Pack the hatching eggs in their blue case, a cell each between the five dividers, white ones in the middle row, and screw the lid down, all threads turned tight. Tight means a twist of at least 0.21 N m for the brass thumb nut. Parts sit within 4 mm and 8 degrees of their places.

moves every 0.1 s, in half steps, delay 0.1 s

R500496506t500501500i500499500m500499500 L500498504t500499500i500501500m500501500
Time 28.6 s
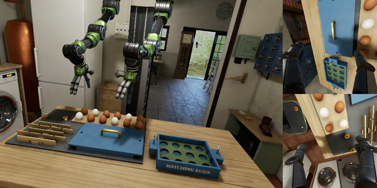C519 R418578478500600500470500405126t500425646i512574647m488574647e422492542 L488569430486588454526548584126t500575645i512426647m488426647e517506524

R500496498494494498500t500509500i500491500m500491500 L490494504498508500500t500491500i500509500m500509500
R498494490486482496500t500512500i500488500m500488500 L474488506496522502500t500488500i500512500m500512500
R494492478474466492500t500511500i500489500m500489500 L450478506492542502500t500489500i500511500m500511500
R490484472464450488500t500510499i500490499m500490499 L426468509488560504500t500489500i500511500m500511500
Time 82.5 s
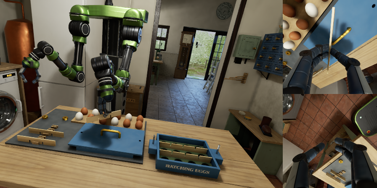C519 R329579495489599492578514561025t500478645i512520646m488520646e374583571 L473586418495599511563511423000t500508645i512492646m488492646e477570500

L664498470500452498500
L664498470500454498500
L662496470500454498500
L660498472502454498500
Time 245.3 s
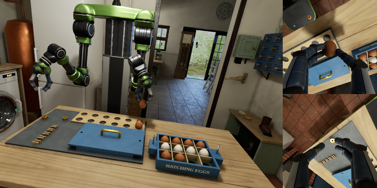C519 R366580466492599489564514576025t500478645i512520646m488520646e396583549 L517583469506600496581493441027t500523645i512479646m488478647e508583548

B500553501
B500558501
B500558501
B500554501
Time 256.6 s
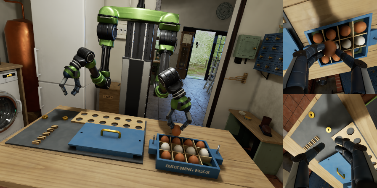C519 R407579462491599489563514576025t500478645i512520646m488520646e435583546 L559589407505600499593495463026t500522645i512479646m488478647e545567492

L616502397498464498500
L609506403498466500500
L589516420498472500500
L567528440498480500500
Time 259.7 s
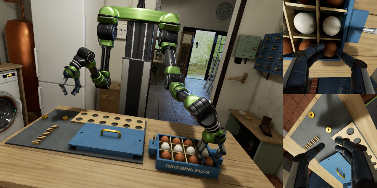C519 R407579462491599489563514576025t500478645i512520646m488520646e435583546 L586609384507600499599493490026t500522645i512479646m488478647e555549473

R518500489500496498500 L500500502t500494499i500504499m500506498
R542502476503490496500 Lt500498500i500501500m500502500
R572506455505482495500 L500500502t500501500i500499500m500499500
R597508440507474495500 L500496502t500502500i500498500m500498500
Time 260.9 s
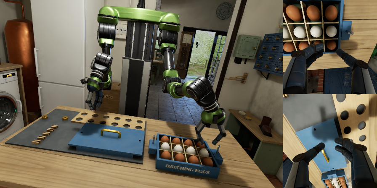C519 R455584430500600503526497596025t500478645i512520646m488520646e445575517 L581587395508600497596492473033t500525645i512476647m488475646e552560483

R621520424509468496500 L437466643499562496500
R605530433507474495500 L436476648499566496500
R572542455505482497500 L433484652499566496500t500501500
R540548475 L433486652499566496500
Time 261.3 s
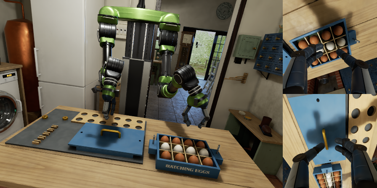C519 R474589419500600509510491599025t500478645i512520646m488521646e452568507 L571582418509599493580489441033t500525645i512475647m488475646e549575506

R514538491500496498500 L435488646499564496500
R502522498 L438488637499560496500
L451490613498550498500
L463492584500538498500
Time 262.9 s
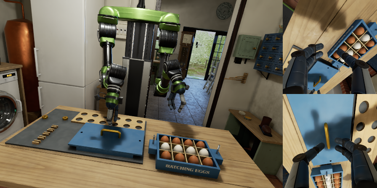C519 R476594417501600509509491599025t500478645i512520646m488521646e453568507 L558580446507599487547486413034t500526645i512475647m488475646e547583535

R496532499498498500500
R495550497
R495556497
R494554499
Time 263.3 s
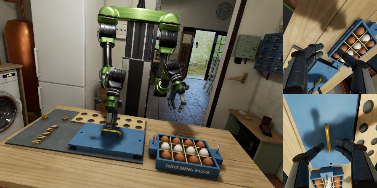C519 R475600417501600509508491599025t500478645i512520646m488521646e452569508 L558580446507599487547486413034t500526645i512475647m488475646e547583535

R496548499
R498540502
R500534502
R500522502
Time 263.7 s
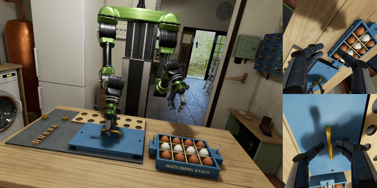C519 R475608417501600508508491599025t500478645i512520646m488521646e451570510 L558580446507599487547486413034t500526645i512475647m488475646e547583535

R500510502500498500500
hold
hold
hold
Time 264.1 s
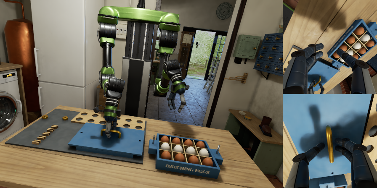C519 R475609417501600509507491599025t500478645i512520646m488521646e451570510 L558580446507599487547486413034t500526645i512475647m488475646e547583535

R498500502t500504500i500496500m500496500
hold
R500502502t500504500i500495500m500495500
Rt500504500i500495500m500495500
R500500502t500504500i500495500m500495500
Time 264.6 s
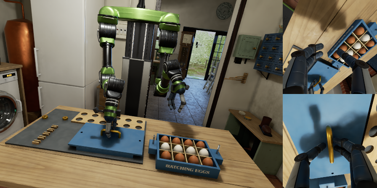C519 R475610416501600509507491599016t500483645i512516646m488516646e451570510 L558580446507599487547486413034t500526645i512475647m488475646e547583535

Rt500504500i500495500m500495500
Rt500504500i500495500m500495500
Rt500504500i500495500m500495500
Rt500504500i500495500m500495500
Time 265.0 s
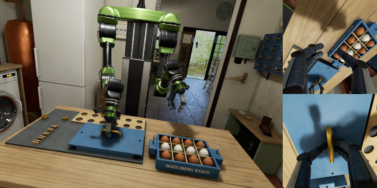C519 R475610416501600509507491599005t500488645i512510647m488510647e451570510 L558580446507599487547486413034t500526645i512475647m488475646e547583535

Rt500504500i500495500m500495500
Rt500504500i500496500m500496500
Rt500505500i500497500m500497500
Rt500503499i500497499m500497499
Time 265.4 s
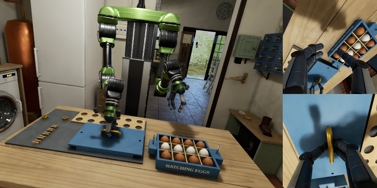C519 R475610416501600509507491599000t500493645i512505647m488505647e451570510 L558580446507599487547486413034t500526645i512475647m488475646e547583535

R500494502t500511495i500491496m500491496
R500478502t500520488i500483491m500483491
R500458502t500521487i500482490m500482490
R500430502t500523485i500480489m500480489
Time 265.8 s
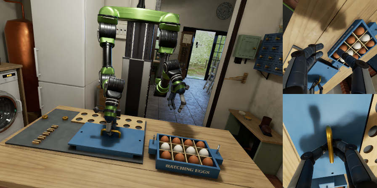C519 R475608416501600509507491599000t500497643i512502645m488502645e451570510 L558580446507599487547486413034t500526645i512475647m488475646e547583535

R500408502
R500394502i500482490
R500392502m500482490
R500404502
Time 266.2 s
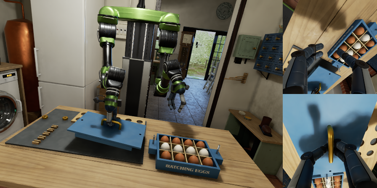C519 R475592416501600508507492599000t500498643i512501645m488500645e452568506 L558580446507599487547486413034t500526645i512475647m488475646e547583535

R497424504
R498452502t500521487
hold
R500488502
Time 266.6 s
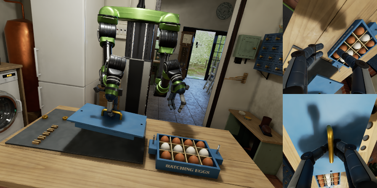C519 R475583417501600508507491599000t500498643i512500645m488501645e453566503 L558580446507599487547486413034t500526645i512475647m488475646e547583535

hold
hold
hold
B500503502
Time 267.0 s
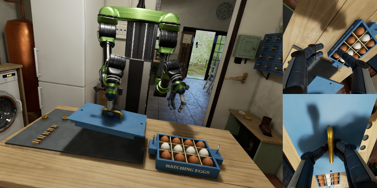C519 R475583417501600509507491599000t500498643i512500645m488501645e453565503 L558580446507599487547486413034t500526645i512475647m488475646e547583535

B499512507
B499525513
B498538519
B497548525
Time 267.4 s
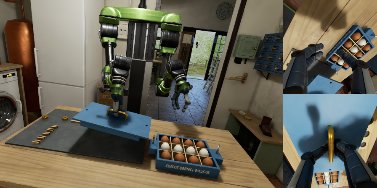C519 R484583416501600509504491600000t500498643i512500645m488501645e460565502 L567580448508599488549485414034t500526645i512475647m488475646e553583536

B496555530
B496558532
L497496503500500500500 B496559531
B497556529
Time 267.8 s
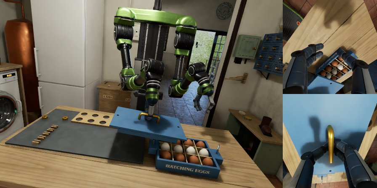C519 R529583415500600509494491599000t500498643i512500645m488501645e496565498 L608580456508599489557486419034t500526645i512475647m488475646e585583542

B497549527
B497540523
B498530516
L492496503 B499517509
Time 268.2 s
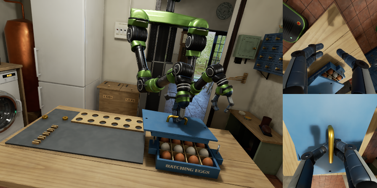C519 R558583418499600509487491599000t500498642i512501645m488501645e519565498 L634580463509599489563486423034t500526645i512475647m488475646e605583548

hold
hold
hold
hold
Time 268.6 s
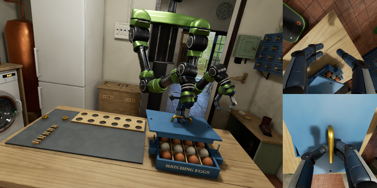C519 R558583418499600509487491599000t500498642i512501645m488501645e521565498 L634580464510599489563486424034t500526645i512475647m488475646e606583548

hold
hold
hold
hold
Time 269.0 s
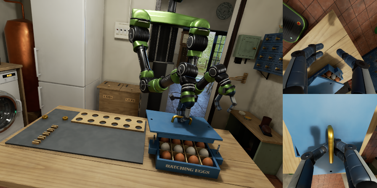C519 R560583418499600509487491599000t500498642i512500645m488501645e521565498 L636580464509599489563486424034t500526645i512475647m488475646e606583548

hold
R499474497500502500500
R503454488500506500500
R512450455500518500500
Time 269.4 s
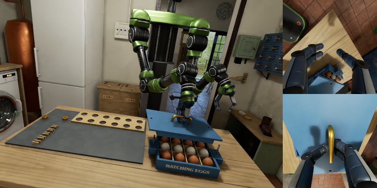C519 R559580417499600509488491599000t500498642i512500645m488501645e522564497 L635580464509599489563486424034t500526645i512475647m488475646e606583548

R521468424500532500500
R523504414500534500500
R521534424500530500500
R512552451498520499500
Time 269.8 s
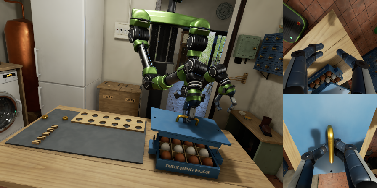C519 R563579405500600510505490599000t500498642i512500645m488500645e526555488 L635580464509599489563486424034t500526645i512475647m488475646e606583548

R506554474498512499500
R501550492
R498542499
R497528501
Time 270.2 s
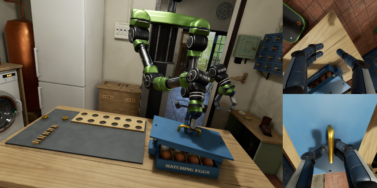C519 R564588401501600509510491599000t500498642i512500645m488500645e526555487 L635580464509599489563486424034t500526645i512475647m488475646e606583548

hold
hold
hold
hold
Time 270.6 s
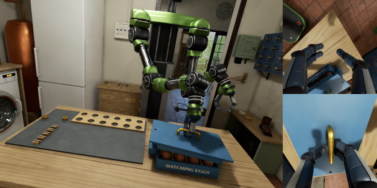C519 R564590401501600509510491599000t500498642i512500645m488500645e526555488 L635580464509599489563486424034t500526645i512475647m488475646e606583548

hold
hold
R499494502499498497500
R499494502499494493500
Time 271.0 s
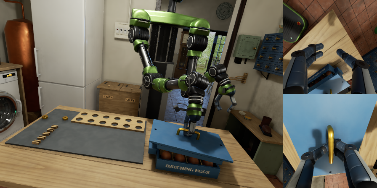C519 R564590401501600509510491599000t500498642i512500645m488500645e526555488 L635580464509599489563486424034t500526645i512475647m488475646e606583548

R499494502498490490500
R499494502498490490500
hold
R499494502500496496500
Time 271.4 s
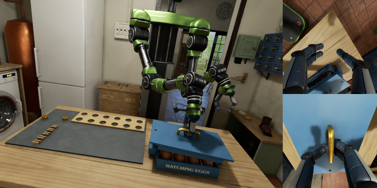C519 R564590401506600508505492600000t500498642i512500645m488500645e524557489 L635580464509599489563486424034t500526645i512475647m488475646e606583548

hold
hold
hold
hold
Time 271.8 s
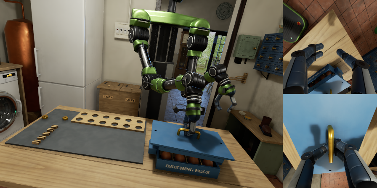C519 R564590401507599508504492600000t500498642i512500645m488500645e524557489 L635580464509599489563486424034t500526645i512475647m488475646e606583548

hold
R498500504
R498504504
R498506504
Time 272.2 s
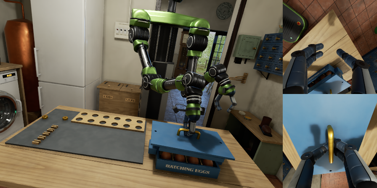C519 R564591401507599508504492600000t500498642i512500645m488500645e524557489 L635580464509599489563486424034t500526645i512475647m488475646e606583548

R497506501
R497508501
R497512501
R498514504
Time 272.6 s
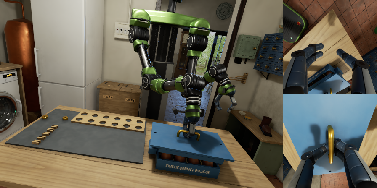C519 R564592401507599508504492600000t500498642i512500645m488500645e524557489 L635580464509599489563486424034t500526645i512475647m488475646e606583548

R498514504
R498512504
R499512502
R499508502
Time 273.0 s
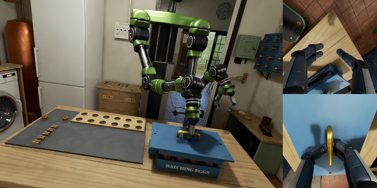C519 R564594401507599508504492600000t500499642i512500644m488500645e524558489 L635580464509599489563486424034t500526645i512475647m488475646e606583548

hold
hold
R499502502
R497498503
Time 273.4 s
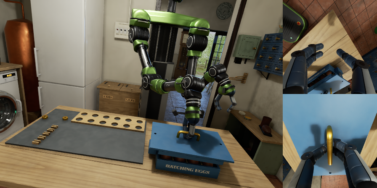C519 R564594401506599508504492600000t500499642i512500644m488500645e524557489 L635580464509599489563486424034t500526645i512475647m488475646e606583548

R495496502
R492494503
R493496501
R496500500
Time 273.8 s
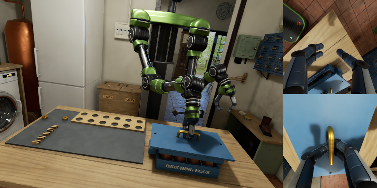C519 R564593401507599508504492600000t500499642i512500645m488500645e523558489 L635580464509599489563486424034t500526645i512475647m488475646e606583548

R501502498
R503502497
R504502500
R506504502
